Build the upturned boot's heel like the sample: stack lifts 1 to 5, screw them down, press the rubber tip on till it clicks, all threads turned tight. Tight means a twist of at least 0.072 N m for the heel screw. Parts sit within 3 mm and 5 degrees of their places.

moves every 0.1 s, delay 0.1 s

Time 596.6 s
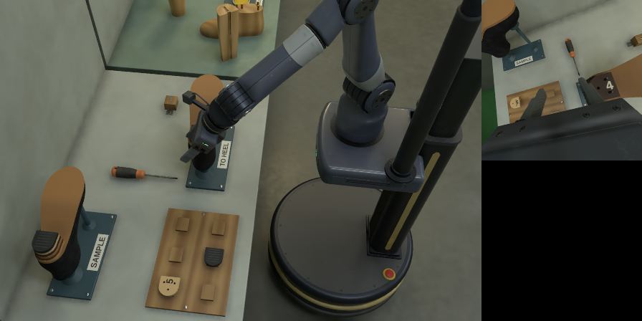C554 R466758443444583508513500599071e558666475

R491521454
R492526456499500502500
R493530459
R493531460
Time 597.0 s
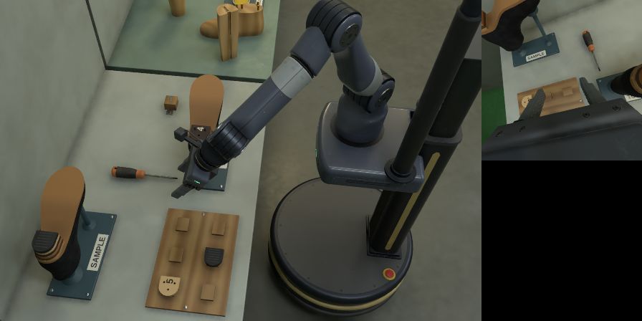C554 R461768423442581508513500599071e549676461

R493532460500499501500
R493532460500499502500
R494532460
R494533460500500502500
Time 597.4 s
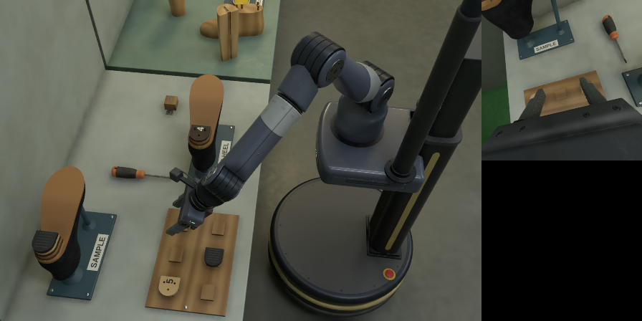C554 R458782404441581508513500599071e542690447

R493532460
R493531461
R494530462499499501500
R496525469
